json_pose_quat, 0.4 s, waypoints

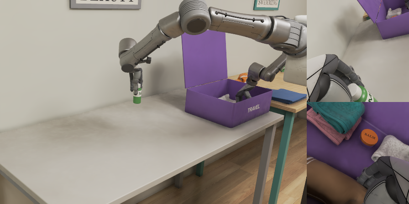R 446 -217 38, -41 7 -91, 91 -1 -41, 31, tips 15 27 134, 25 75 135, 7 75 135, -11 75 132. L 618 500 222, -5 -4 -100, -61 79 0, 28, tips 15 -29 134, 25 -73 135, 6 -72 135, -11 -68 131. Base. Camera -479 1556 667, 65 -69 -31, -71 -70 7
{"right": {"position": [0.446, -0.217, 0.038], "rotation": [0.170, -0.700, -0.682, 0.125], "gripper": 0.031, "thumb": [0.015, 0.027, 0.134], "index": [0.025, 0.075, 0.135], "middle": [0.007, 0.075, 0.135], "ring": [-0.011, 0.075, 0.132]}, "left": {"position": [0.618, 0.500, 0.222], "rotation": [0.030, 0.321, -0.947, 0.012], "gripper": 0.028, "thumb": [0.015, -0.029, 0.134], "index": [0.025, -0.073, 0.135], "middle": [0.006, -0.072, 0.135], "ring": [-0.011, -0.068, 0.131]}, "base": [0.000, 0.000, 0.000]}

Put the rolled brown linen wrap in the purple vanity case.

{"right": {"position": [0.451, -0.217, 0.038], "rotation": [0.164, -0.701, -0.683, 0.121], "gripper": 0.042, "thumb": [0.013, 0.020, 0.134], "index": [0.025, 0.081, 0.135], "middle": [0.007, 0.081, 0.135], "ring": [-0.011, 0.082, 0.132]}, "left": {"position": [0.619, 0.501, 0.221], "gripper": 0.013, "thumb": [0.019, -0.045, 0.130], "index": [0.024, -0.060, 0.132], "middle": [0.006, -0.070, 0.134]}, "base": [0.000, -0.001, 0.000]}
